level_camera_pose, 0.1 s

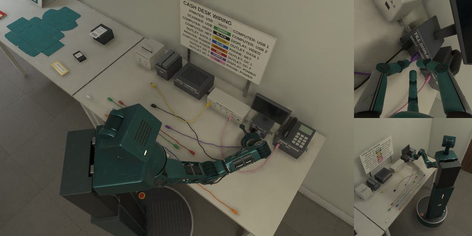R 395 1207 627, 46 67 58, 89 -37 -28, 20, tips 0 -18 153, 16 9 152, -16 9 153. Base. Camera 1292, -2 85 53, 100 3 0
R599802407546567558589463472020t500500500i500500500m500500500 B500500500

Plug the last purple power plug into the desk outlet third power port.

R598802406546567558589463472021t500499500m499501500
